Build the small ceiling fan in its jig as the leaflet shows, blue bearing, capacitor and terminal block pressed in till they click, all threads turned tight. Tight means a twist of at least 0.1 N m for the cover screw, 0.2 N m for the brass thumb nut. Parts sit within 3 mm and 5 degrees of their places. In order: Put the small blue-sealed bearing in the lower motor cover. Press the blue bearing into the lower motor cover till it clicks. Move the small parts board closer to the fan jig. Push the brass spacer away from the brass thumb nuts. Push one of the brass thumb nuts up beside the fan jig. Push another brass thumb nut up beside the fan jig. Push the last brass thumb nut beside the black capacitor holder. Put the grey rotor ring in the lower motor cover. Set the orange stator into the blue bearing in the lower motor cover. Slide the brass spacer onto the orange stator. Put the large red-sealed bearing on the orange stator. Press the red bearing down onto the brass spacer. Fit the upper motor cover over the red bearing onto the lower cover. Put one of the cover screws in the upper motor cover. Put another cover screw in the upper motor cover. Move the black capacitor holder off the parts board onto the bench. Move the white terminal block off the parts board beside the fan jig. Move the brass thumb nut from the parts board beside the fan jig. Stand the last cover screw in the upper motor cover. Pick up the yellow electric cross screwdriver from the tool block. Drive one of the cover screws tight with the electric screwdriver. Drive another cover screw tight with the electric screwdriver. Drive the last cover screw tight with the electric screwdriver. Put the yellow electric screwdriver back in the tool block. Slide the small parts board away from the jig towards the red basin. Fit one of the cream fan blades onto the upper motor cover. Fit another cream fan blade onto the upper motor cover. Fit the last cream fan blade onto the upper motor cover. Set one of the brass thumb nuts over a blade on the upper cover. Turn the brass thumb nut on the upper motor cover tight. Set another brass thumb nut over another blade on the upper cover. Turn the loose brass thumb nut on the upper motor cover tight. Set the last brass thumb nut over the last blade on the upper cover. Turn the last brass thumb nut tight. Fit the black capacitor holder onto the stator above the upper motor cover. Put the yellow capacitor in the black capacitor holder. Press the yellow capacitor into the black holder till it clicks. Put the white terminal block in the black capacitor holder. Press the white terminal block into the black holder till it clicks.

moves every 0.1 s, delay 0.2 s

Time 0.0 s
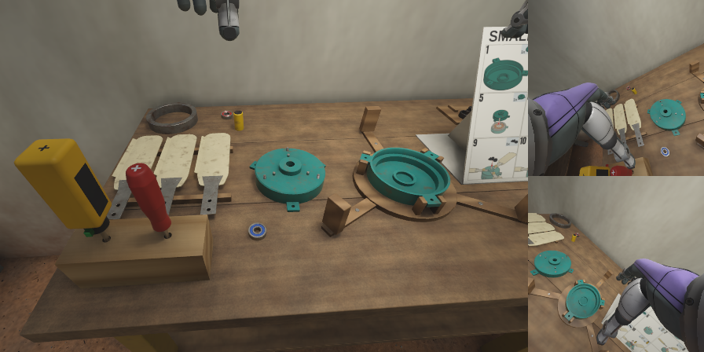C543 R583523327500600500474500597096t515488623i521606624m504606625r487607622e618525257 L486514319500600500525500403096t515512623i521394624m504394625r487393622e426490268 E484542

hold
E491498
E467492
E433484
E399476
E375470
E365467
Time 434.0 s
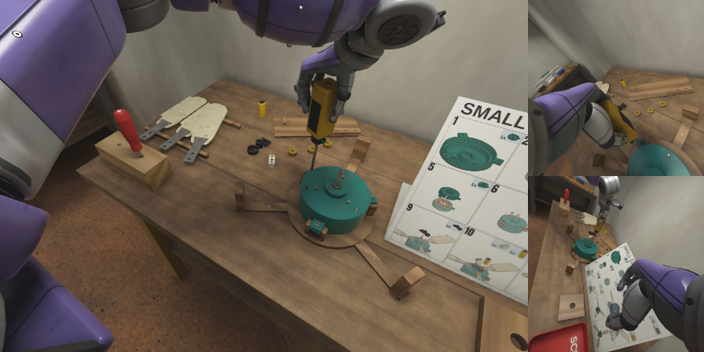C548 R615546260500600500468500595016t517525606i517569608m506544574r490540566e608535177 L526571354504600502547500412036t515480625i520429626m504429625r488433622e462512325 E532547

L500502499500550500500e454504500
L500502499500555500500
L500501499500556500500e454510496
L499501500499552499500t501472493r501502500
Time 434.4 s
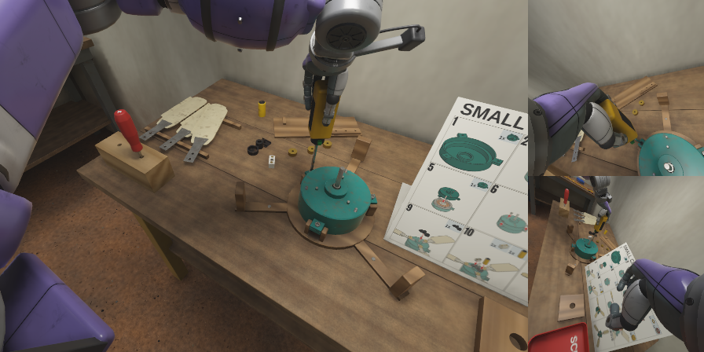C548 R615546260500600500467500595016t517525606i517569608m506544574r490540566e608535178 L527571354504600499487500401036t515480625i520429626m504429625r488434622e449513326 E532547

L499502500499550499500
L500502500500548500500
L500502500500546500500e493512500
L500502500499545500500
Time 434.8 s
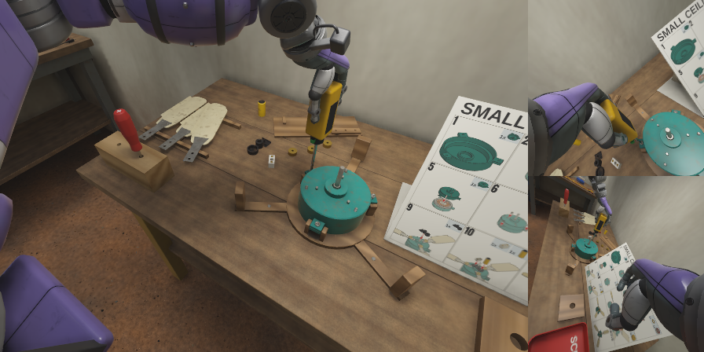C548 R615545260500600500467500595016t517525606i517569608m506544574r490540566e608535178 L526571353503600496424500435036t515480625i520429626m504429625r488433622e433517325 E532547

L500502500499545500500
L500502500499548500500t501473493i500516496m500508498r500503499
L500502500499552500500
L500502499499555500500
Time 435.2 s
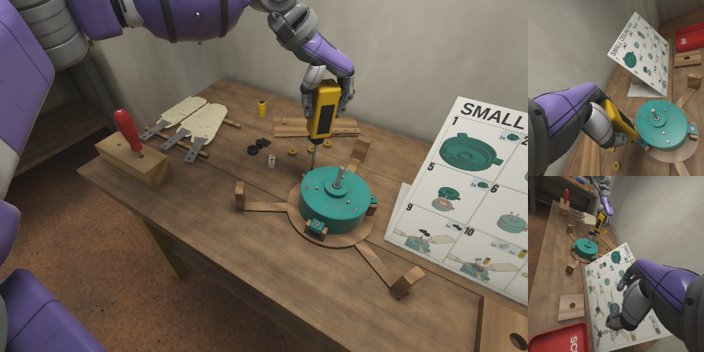C548 R615546260500600500467500595016t517525606i517569608m506544574r490540566e608535178 L526571353500600496400500495036t515480625i520429626m504429625r488433622e434523326 E532547

L500502498499556500500
L500501499499554500500t501474493i500515496e565501499
L500501499499548501500
L500501499500538501500
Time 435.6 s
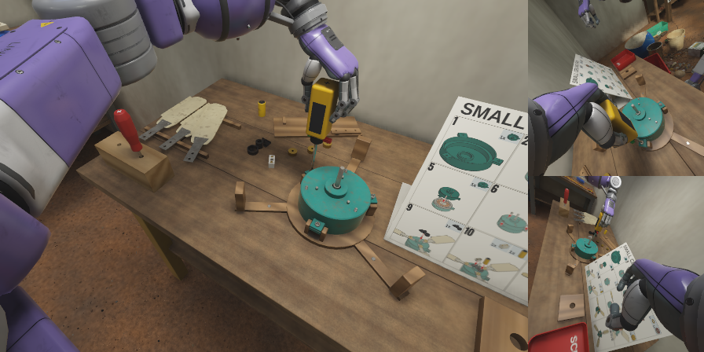C548 R615546260500600500468500595016t517525606i517569608m506544574r490540566e608535178 L526571354498600497425500566036t515480625i521429626m504429625r488434622e451529328 E532547

L500501498500523501500
Lt501473493i499516496
hold
hold
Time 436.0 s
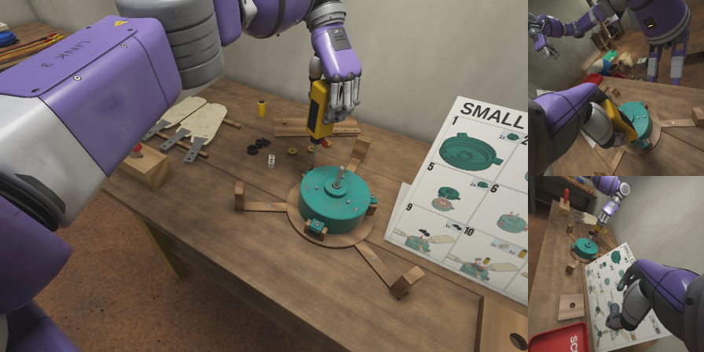C548 R615546260500600500467500595016t517525606i517569608m506544574r490540566e608535178 L526571353497600498461501592036t515480625i521429626m504429625r488434622e473528325 E532547

L500497500
L500493500500498500500
L501491500500487500500
L500493500500473500500
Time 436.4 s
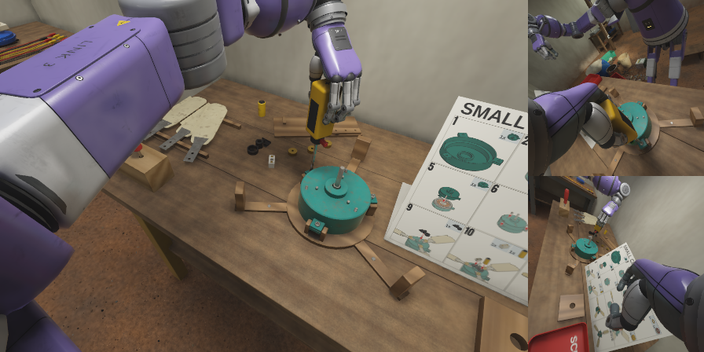C548 R615546260500600500467500595016t517525606i517569608m506544574r490540566e608535178 L525570353496600498461500592036t515480625i521429626m504429625r488434622e474528325 E532547

L500496500500459500500e441499507
L500498500500450500500e434496503
L500498499499446499500t500474493i500515496
L500498499499445499500
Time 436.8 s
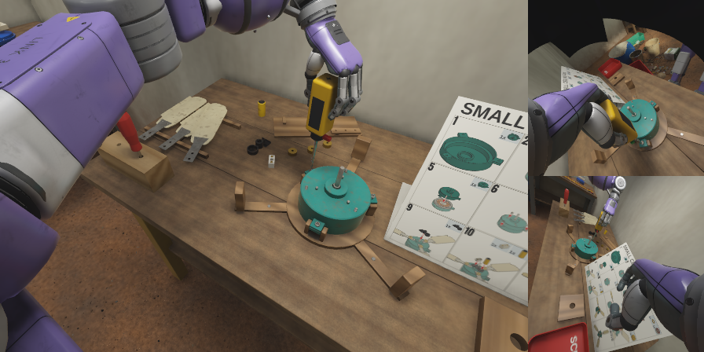C548 R615546260500600500467500595016t517525606i517569608m506544574r490540566e608535177 L526569353496600497426499567036t515480625i521429626m504429625r488434622e460527328 E532547

L500498499500448499500e456487492
L501498500500450499500
L501498500500452499500
L501499500500453499500
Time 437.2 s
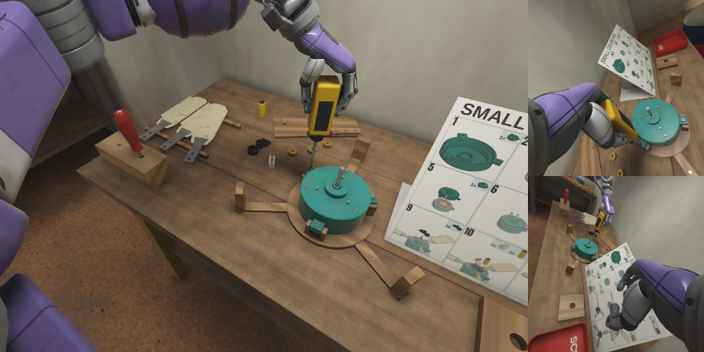C548 R615546260500600500467500595016t517525606i517569608m506544574r490540566e608535177 L526569353499600495400499498036t515480625i521429626m504429626r488433622e437525327 E532547

L501498500500453499500
L501498500500452499500
L501498501500451500500e517493503
L501498501500449500500
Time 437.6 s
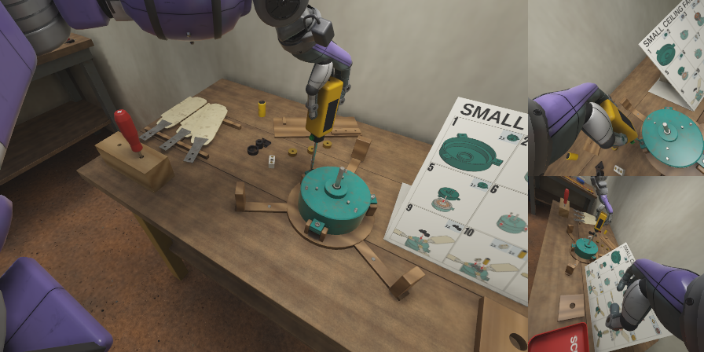C548 R615546260500600500468500595016t517525606i517569608m506544574r490540566e608535177 L526569353503600496424500435036t515480625i521429626m504429626r488433622e432518324 E532547

L500499501500445500500e541491505
L500498501501444500500
L500499500500446501500e550488500
L500500499500454501500e546488497
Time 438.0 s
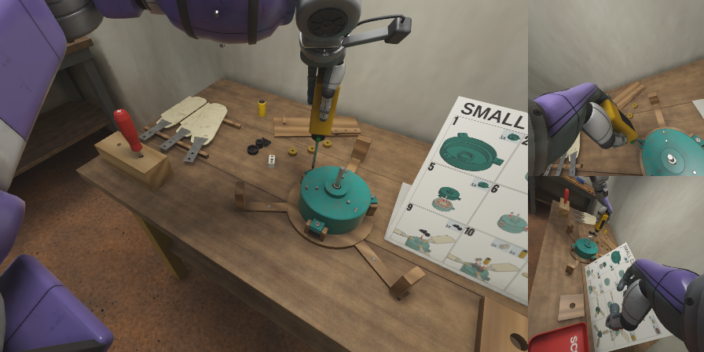C548 R615546260500600500468500595016t517525606i517569608m506544574r490540566e608535178 L526568354506600499488500401036t515480625i521429626m504429626r488433622e442515326 E532547

L500498500500463501500
L499499500500478501500
hold
hold
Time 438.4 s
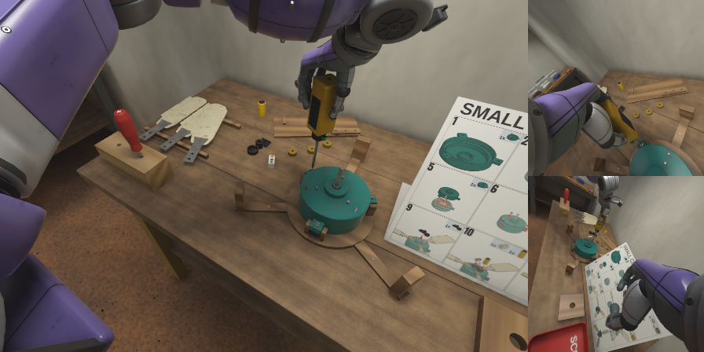C548 R615546260500600500468500595016t517525606i517569608m506544574r490540566e608535178 L526568354505600502547500412036t515480625i521429626m504429626r488433622e460511325 E532547

hold
hold
Lt502474493r500502499
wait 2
L500501500499500500500
L501504501498499500500
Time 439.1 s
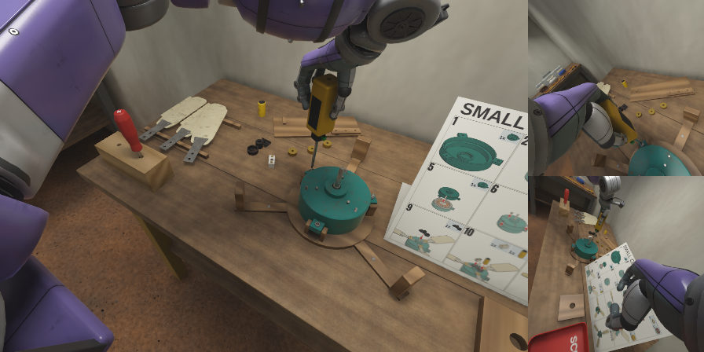C548 R615546260500600500467500595016t517525606i517569608m506544574r490540566e608535177 L526568354504600502549500413036t515480625i521429626m504429626r488433622e462511325 E532547

L501505501
L500505500499502500500
L500504500500514500500
L500502500500527500500e476500502
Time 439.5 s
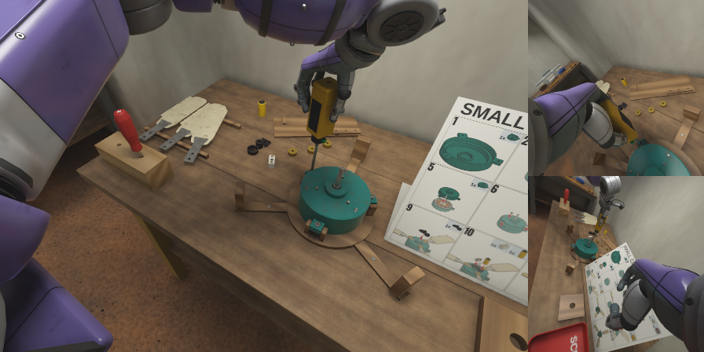C548 R615546260500600500468500595016t517525606i517569608m506544574r490540566e608535177 L526570354504600501549499413036t515480625i521429626m504429626r488433622e462512325 E532547

L501502499500540500500
L501502499500550500500e454503500
L500502498499554500500
L500502498499555500500t501473493i499516496r501501500e456511497
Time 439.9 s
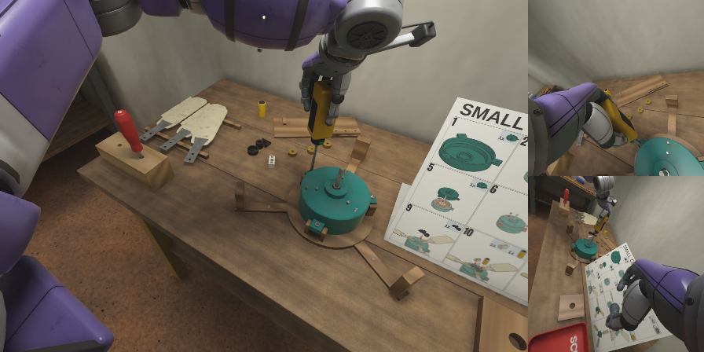C548 R615546260500600500468500595016t517525606i517569608m506544574r490540566e608535178 L527571354504600499507499400036t515480625i521429626m504429625r488433621e454513326 E532547

L500502499500554499500
L500502499500552499500
L499502499499549500500e484511498
L499502499499548500500
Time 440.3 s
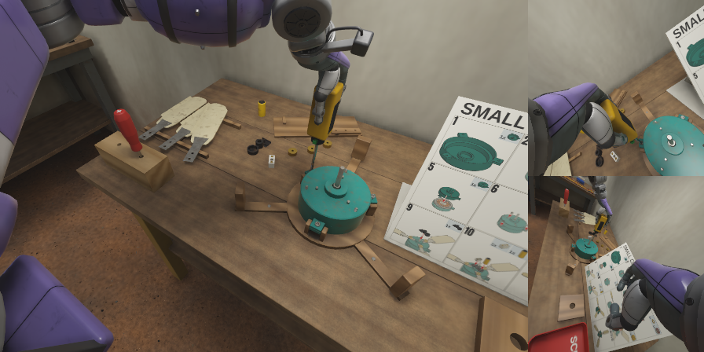C548 R615546260500600500467500595016t517525606i517569608m506544574r490540566e608535178 L527571353502600497435499424036t515480625i521429626m504429625r488433622e437516325 E532547

L499502500500548500500
L499502499500548500500
L499502499499551500500
L499502499499554500500
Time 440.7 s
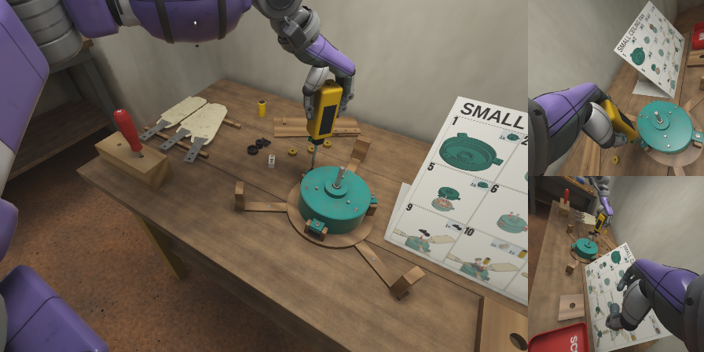C548 R615546260500600500467500595016t517525606i517569608m506544574r490540566e608535178 L526571353499600497402499482036t515480625i521429626m504429625r488433622e433522325 E532547

L500502499499555500500
L500502498499557500500
L499502498499553501500e562501499
L499501499499545501500
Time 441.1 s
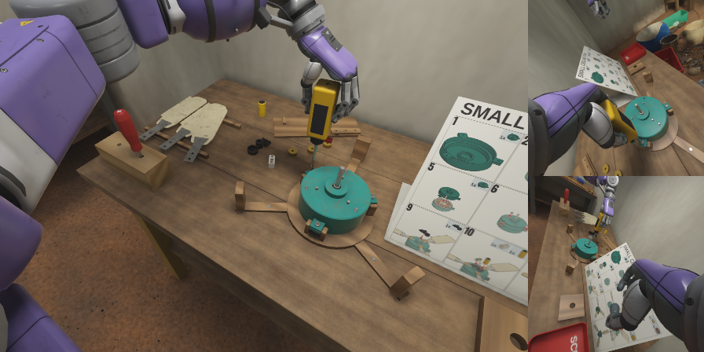C548 R615546260500600500468500595016t517525606i517569608m506544574r490540566e608535178 L526571353498600499416499555036t515480625i521429626m504429625r488433622e446528328 E532547

L499501499500533501500
L500501499500518501500
L500501499500506501500
hold
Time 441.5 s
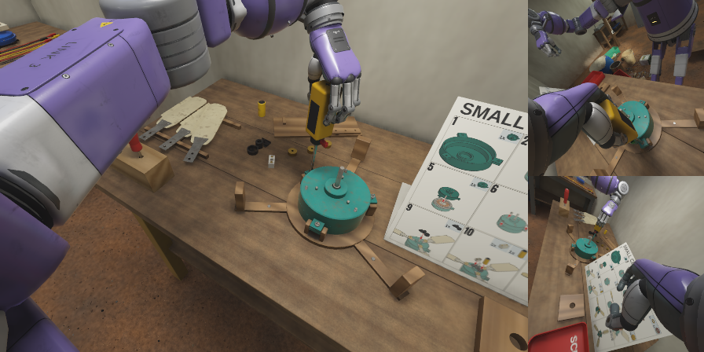C548 R615546260500600500467500595016t517525606i517569608m506544574r490540566e608535178 L525571353498600500460499591036t515480625i521429626m504429625r488433622e468528326 E532547

hold
L500497500
L500493500500498500500
L500492500500487500500
L500493500500474500500e465497506
